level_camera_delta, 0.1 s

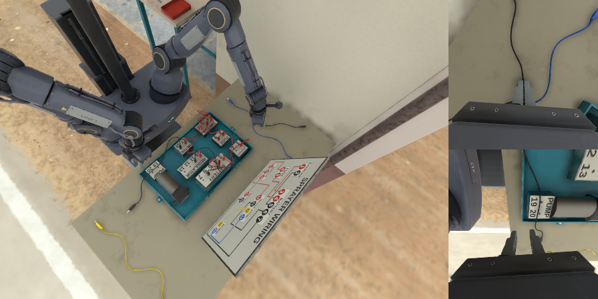R -294 832 275, -17 96 -23, 81 0 -59, 26. L 237 931 517, 32 95 -7, -22 0 -98, 1. Base. Camera 946, 5 93 38, 100 -5 0

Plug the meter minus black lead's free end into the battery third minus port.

R469509485485503511500 L497500496500500500499 B500500500
